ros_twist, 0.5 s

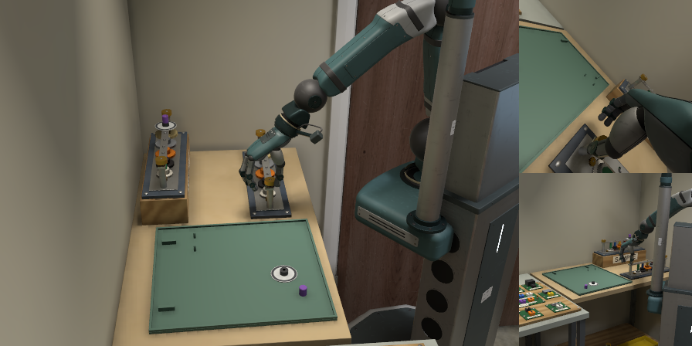R 260 385 891, 0 -1 -100, 49 87 -1, 40, tips 15 14 125, 24 69 125, 7 69 125. Base. Camera -689 1231 1641, 65 -57 -49, -66 -75 0

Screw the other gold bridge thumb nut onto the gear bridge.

twist: {linear: {x: 0.047, y: -0.002, z: 0.000}, angular: {x: 0.00, y: 0.00, z: -0.09}}
gripper: {position: 0.024}
thumb: {thumb_x: 0.003, thumb_y: 0.019, thumb_z: -0.002}
index: {index_x: 0.000, index_y: 0.000, index_z: 0.000}
middle: {middle_x: 0.000, middle_y: 0.000, middle_z: 0.000}
cmd_vel: {linear: {x: -0.001, y: 0.000}, angular: {z: 0.003}}
